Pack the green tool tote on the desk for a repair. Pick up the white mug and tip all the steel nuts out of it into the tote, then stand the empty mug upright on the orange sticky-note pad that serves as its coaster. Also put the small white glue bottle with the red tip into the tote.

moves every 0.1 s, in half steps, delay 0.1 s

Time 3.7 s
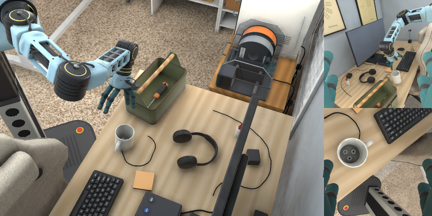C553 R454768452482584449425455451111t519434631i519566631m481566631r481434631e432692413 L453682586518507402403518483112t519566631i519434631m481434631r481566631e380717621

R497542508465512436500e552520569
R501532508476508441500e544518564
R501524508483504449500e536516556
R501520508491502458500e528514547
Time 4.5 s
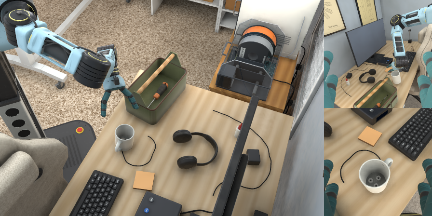C553 R455777455519568429406492466111t519434631i519566631m481566631r481434631e444696429 L453682586518507402403518483112t519566631i519434631m481434631r481566631e380717621

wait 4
R500504496
R500504494
R500504494
hold
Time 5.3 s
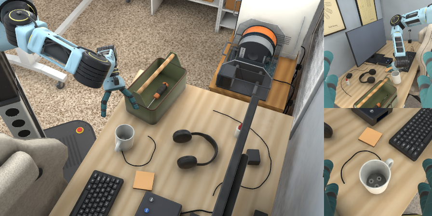C553 R455777455520568429406492467111t519434631i519566631m481566631r481434631e444697429 L453682586518507402403518483112t519566631i519434631m481434631r481566631e380717621

hold
R501530491t500507500i500493500m500493500r500507500
R503558486503500501500t500507502i500495502m500495502r500505502
R503578481t500513504i500480505m500480505r500520505
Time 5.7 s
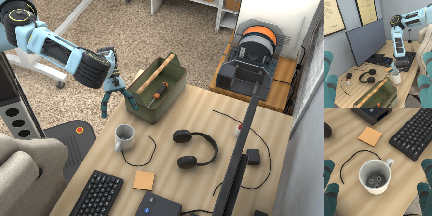C553 R455779454520568429406492467109t519438631i519563631m481563631r481437631e444697429 L453682586518507402403518483112t519566631i519434631m481434631r481566631e380717621

R502584480505500502500t500503499i500497499m500497499r500503499
R502582480t500500498i500501498m500501498r500499498
R503578481i500505497m500505497r500495497
R504572483t500501499i500500498m500500498r500500498
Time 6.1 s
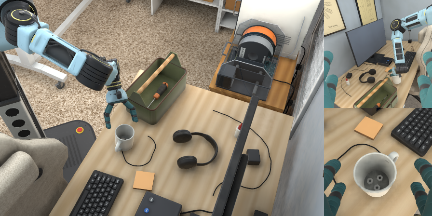C553 R455794451518569430406492467098t519443632i519557632m481557632r481443632e444703432 L453682586518507402403518483112t519566631i519434631m481434631r481566631e380717621

R504566483t500507501i500491501m500491501r500509501
R505560485t500520502i500471502m500471502r500529502
R503554486t500505501i500493501m500493501r500507501
R501548487t500495498i500506498m500506498r500494498
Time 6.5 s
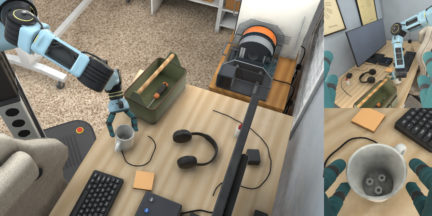C553 R456805448519569430406492467074t519453633i519544633m481543633r481457633e444709435 L453682586518507402403518483112t519566631i519434631m481434631r481566631e380717621

R501540487t500490498i500513497m500515497r500486497
R503526490i500509498m500510498
R500514496t500498500i500504499r500496499
hold
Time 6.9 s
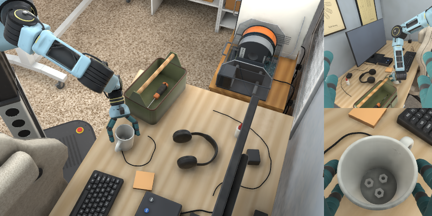C553 R457811447519569430406492467094t519444631i519555631m481554631r481445631e443712437 L453682586518507402403518483112t519566631i519434631m481434631r481566631e380717621

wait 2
Rt500505500i500494500m500495500r500506500
hold
Rt500505500i500494500m500495500r500506500
Rt500505500i500494500m500495500r500506500
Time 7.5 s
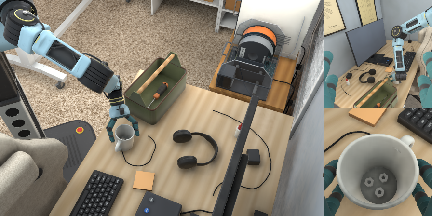C553 R457811447519569430406492467087t519448631i519552631m481552631r481449631e443713438 L453682586518507402403518483112t519566631i519434631m481434631r481566631e380717621

Rt500505500i500494500m500495500r500506500
Rt500505500i500494500m500495500r500506500
Rt500505500i500494500m500495500r500506500
Rt500505500i500494500m500495500r500506500
Rt499500500i500499500m500495500r500506500
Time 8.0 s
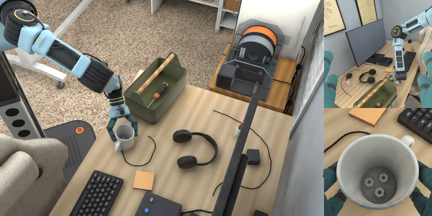C553 R457811447519569430406492467073t519455631i519544631m481545631r481457631e443713438 L453682586518507402403518483112t519566631i519434631m481434631r481566631e380717621

Rt500499500m500495500r500501500
Rt500506500i500490500m500491500r500509500
Rt500520498i500471497m500474497r500527496
Rt500531494i500456489m500458489r500544488
Rt500532493i500452486m500454486r500547485
R499490498
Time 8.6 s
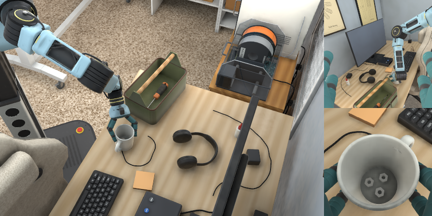C553 R457811447519569431406492467068t518458631i519543631m481542631r481460631e443713438 L453682586518507402403518483112t519566631i519434631m481434631r481566631e380717621

R499468498502498499500i500452485e508474492
R500442500504498498500i500453486
R496422502505498496500
R492406508507500495500
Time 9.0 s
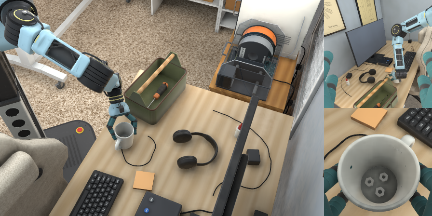C553 R457806447520570432406493466067t519459630i519543631m481542631r481460631e443709435 L453682586518507402403518483112t519566631i519434631m481434631r481566631e380717621

R486394514511500495500
R485388526519498499500
R479388539529498503500
R477396555536496509500
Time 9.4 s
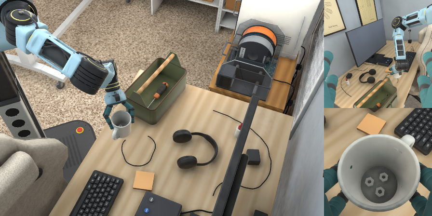C553 R455788451522575437407498464067t519459630i519543631m481542631r481460631e440699424 L453682586518507402403518483112t519566631i519434631m481434631r481566631e380717621

R477408570538496514500
R482428583540496518500
R491448593540496518500e516474513
R499466598542496517500
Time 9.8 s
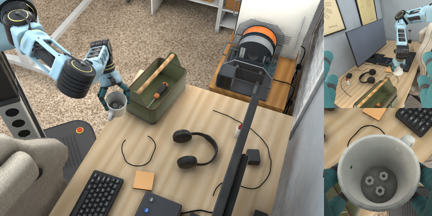C553 R451772463518588457408500462067t519459630i519543631m481542631r481460631e435691416 L453682586518507402403518483112t519566631i519434631m481434631r481566631e380717621

R507478601543496519500
R512490599543496519500
R517498595543496519500
R522504590544496519500
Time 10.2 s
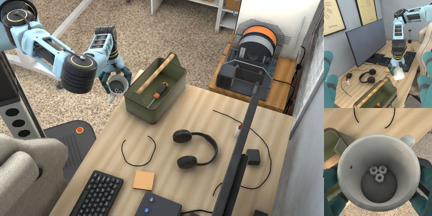C553 R452767481508598480408500460067t519459630i519543631m481542631r481460631e437689418 L453682586518507402403518483112t519566631i519434631m481434631r481566631e380717621

R528508588544496519500
R532512584544496519500
R536514578544498519500
R537516574543498519500
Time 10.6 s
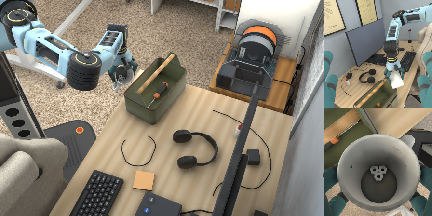C553 R456769498497600506410499457067t519459630i519543631m481542631r481460631e440690422 L453682586518507402403518483112t519566631i519434631m481434631r481566631e380717621

R538516566543500519500
R532514552534500514500
R520508528
R508504510510500503500
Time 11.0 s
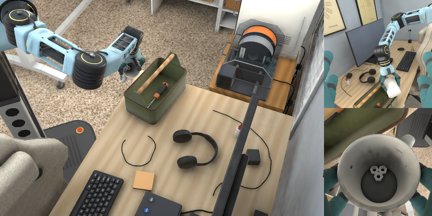C553 R462771511485595529410499456067t519459630i519543631m481542631r481460631e443694426 L453682586518507402403518483112t519566631i519434631m481434631r481566631e380717621

hold
hold
R499500498
R504504505508500503500
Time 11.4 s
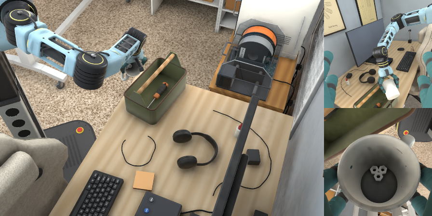C553 R464772512484593532410500456067t519459630i519543631m481542631r481460631e443695426 L453682586518507402403518483112t519566631i519434631m481434631r481566631e380717621

R515512515518500508500
R524518522527502513500
R529518523532502515500
R526512515535502516500
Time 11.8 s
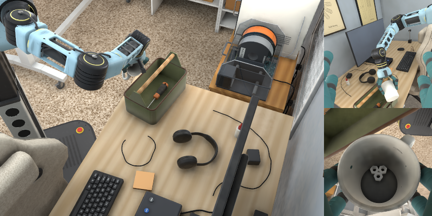C553 R465773514481591538410500456067t519459630i519543631m481542631r481460631e443697427 L453682586518507402403518483112t519566631i519434631m481434631r481566631e380717621

R518500501537502515500
R511492489537502515500
R508490482537500517500
R509490479537500517500
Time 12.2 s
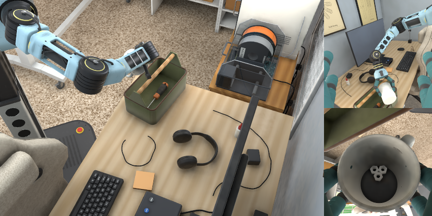C553 R469774517473577558410500457067t519459630i519543631m481542631r481460631e441702427 L453682586518507402403518483112t519566631i519434631m481434631r481566631e380717621

R509492479537500517500
R509494481535500516500
R509496479535500516500
R507496480535500518500
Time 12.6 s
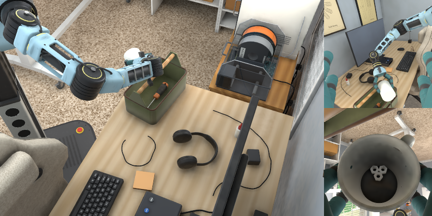C553 R470772514465559573410500457067t519459630i519543631m481542631r481460631e439707426 L453682586518507402403518483112t519566631i519434631m481434631r481566631e380717621

R509498479535502518500
R509498479537502517500
R509500479537502517500
R507502480537500517500
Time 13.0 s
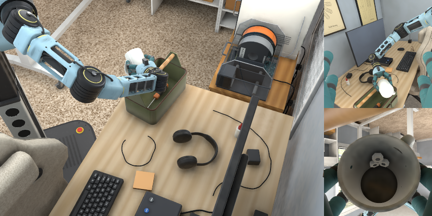C553 R472770512461541582410500457067t519459630i519543631m481542631r481460631e438713428 L453682586518507402403518483112t519566631i519434631m481434631r481566631e380717621

R507502480535500516500
R506502482529500514500
hold
hold
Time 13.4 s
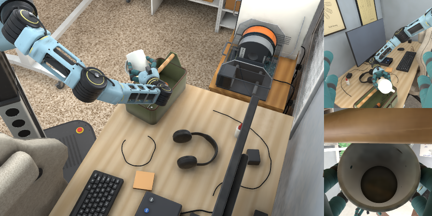C553 R473770508458516589410500457067t519459630i519543631m481542631r481460631e437720434 L453682586518507402403518483112t519566631i519434631m481434631r481566631e380717621

hold
hold
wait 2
R501502497
hold
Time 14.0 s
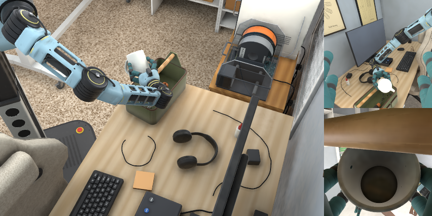C553 R473770508458512590410500457067t519459630i519543631m481542631r481460631e437721436 L453682586518507402403518483112t519566631i519434631m481434631r481566631e380717621

R501502497
hold
hold
R501476487492500497500e505468470
R503450471482500492500
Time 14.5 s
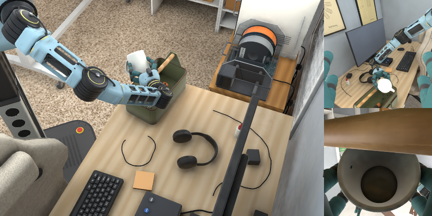C553 R473770508458513590410500457067t519459630i519543631m481542631r481460631e437721436 L453682586518507402403518483112t519566631i519434631m481434631r481566631e380717621

R503434445469502487500
R502434421460504482500
R502442404454506478500
R503454397450506477500
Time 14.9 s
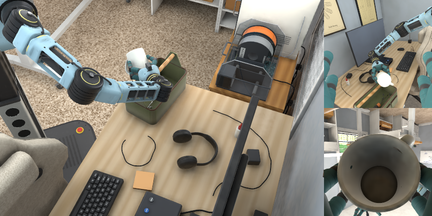C553 R474761501460530587409499458067t519459630i519543631m481542631r481460631e436708422 L453682586518507402403518483112t519566631i519434631m481434631r481566631e380717621

R503468397447508476500
R505480401445508477500
R504490405445508477500
R503498408445508477500
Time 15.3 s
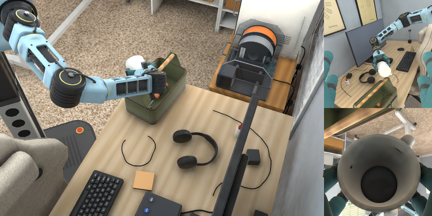C553 R475755483470561573407500463067t519459630i519543631m481542631r481460631e427695409 L453682586518507402403518483112t519566631i519434631m481434631r481566631e380717621

R502506410444508480500t500529495m500454485
R503512412442510481500
R504518416442510481500
R503522419442510481500
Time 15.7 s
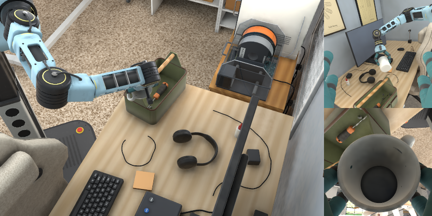C553 R475756468483585549405499468067t519459630i519543631m481541631r481460631e420688404 L453682586518507402403518483112t519566631i519434631m481434631r481566631e380717621

R502526421442508481500
R503530423441508483500
R504534425441510483500
R506538424441510483500
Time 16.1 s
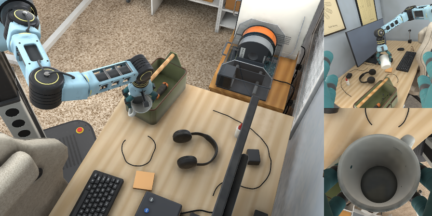C553 R476761453495598517404499473067t519459630i519543631m481541631r481460631e417687402 L453682586518507402403518483112t519566631i519434631m481434631r481566631e380717621

R504544425441510483500
R504548425440510486500
R504554425440510486500
R504560425440510486500
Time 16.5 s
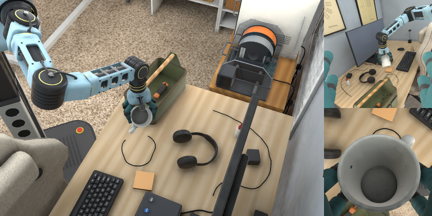C553 R477768440504598481402500479067t519459630i519543631m481541631r481460631e419688403 L453682586518507402403518483112t519566631i519434631m481434631r481566631e380717621

R503568423441510488500
R503572423442510489500
R503576428447508492500e544550543
R502576432454506493500
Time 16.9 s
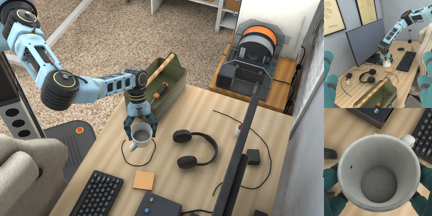C553 R477779426507585448401500485067t519459630i519543631m481541631r481460631e424695408 L453682586518507402403518483112t519566631i519434631m481434631r481566631e380717621

R503572438465506493500
R503570445474504495500
R502566452486502497500
R501562454493502499500
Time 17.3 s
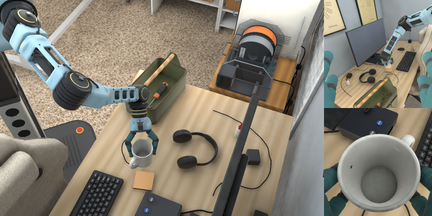C553 R478791414507570429401500490067t519459630i519543631m481542631r481460631e430704414 L453682586518507402403518483112t519566631i519434631m481434631r481566631e380717621

R499558461
R502554467
R500550474
R500544478
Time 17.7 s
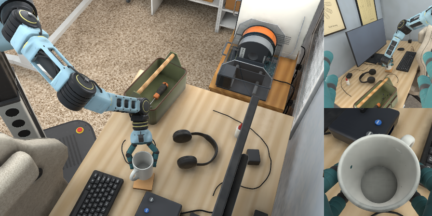C553 R478802408507568427400500491067t519459630i519543631m481542631r481460631e431709418 L453682586518507402403518483112t519566631i519434631m481434631r481566631e380717621

R500538485
R500532489
R499522492
hold
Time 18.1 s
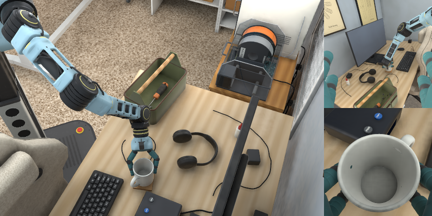C553 R478809405507568427400500491067t519459630i519543631m481542631r481460631e432713421 L453682586518507402403518483112t519566631i519434631m481434631r481566631e380717621

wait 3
Rt500522497i500463492m500464491r500535491
Rt500508500i500487499m500487499r500512499
Rt500499500i500501500m500501500r500499500
Rt500497500i500503500m500503500r500497500
Rt500495500i500505500m500505500r500495500
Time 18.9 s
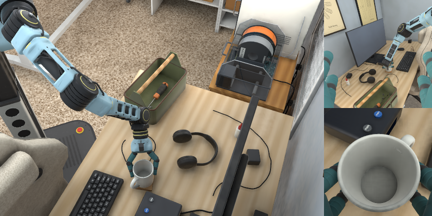C553 R478810404507568427400500490071t519457630i519545631m481544631r481459631e432714421 L453682586518507402403518483112t519566631i519434631m481434631r481566631e380717621

Rt500486500i500513500m500514500r500485500
Rm500512500
Rt500493500i500506500m500507500r500491500
hold
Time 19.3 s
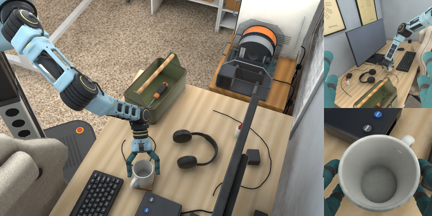C553 R478809404507568427400500491095t519445631i519556631m481555631r481446631e432714421 L453682586518507402403518483112t519566631i519434631m481434631r481566631e380717621

hold
Ri500499500
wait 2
R499484509
R498462522
R497440534
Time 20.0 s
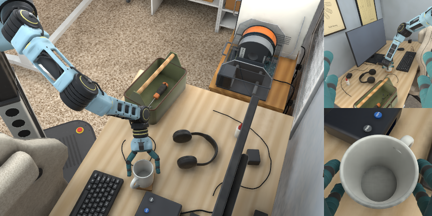C553 R478808406507568427400500490094t519445631i519555631m481555631r481445631e432713421 L453682586518507402403518483112t519566631i519434631m481434631r481566631e380717621

R497426540
R505412550500494500500
R516400554502486499500
R533388560501476497500
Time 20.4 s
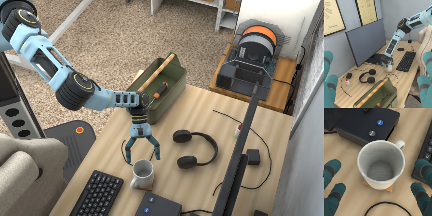C553 R479794414509568427401501488094t519445631i519555631m481555631r481445631e431707416 L453682586518507402403518483112t519566631i519434631m481434631r481566631e380717621

R551382561503468497500
R567378563502460495500
R578378563502452495500
R586380562500446494500
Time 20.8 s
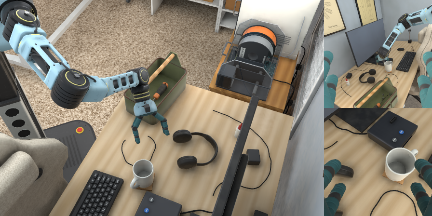C553 R488773426525569433405503468094t519445631i519555631m481555631r481445631e429699412 L453682586518507402403518483112t519566631i519434631m481434631r481566631e380717621

R593382557498442490500
R596384555495440489500
R599386552492438486500
R604388552491438484500
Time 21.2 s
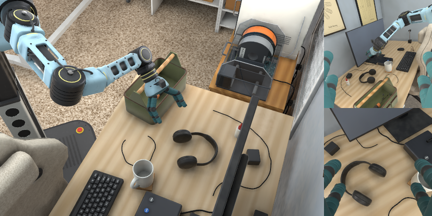C553 R505752437550567445422507437094t519445631i519555631m481555631r481445631e429694410 L453682586518507402403518483112t519566631i519434631m481434631r481566631e380717621

R609390548489438483500e515480509
R611392545488440481500
R613394542487442479500
R611400539486448477500
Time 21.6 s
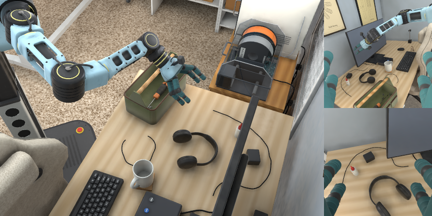C553 R525732446573558463451508413094t519445631i519555631m481555631r481445631e430690411 L453682586518507402403518483112t519566631i519434631m481434631r481566631e380717621

R610404535486452477500
R607412529487458479500
R605418524488464481500
R601424519489472485500
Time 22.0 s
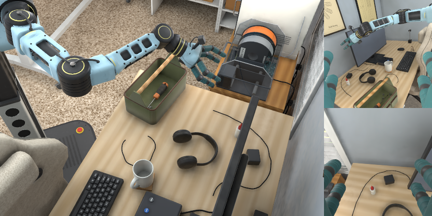C553 R545715453587546481477504403094t519445631i519555631m481555631r481445631e434689415 L453682586518507402403518483112t519566631i519434631m481434631r481566631e380717621

R597430516492476486500
R591436512495484489500e549478566
R587442507497490493500e550478579
R583448503e550478590
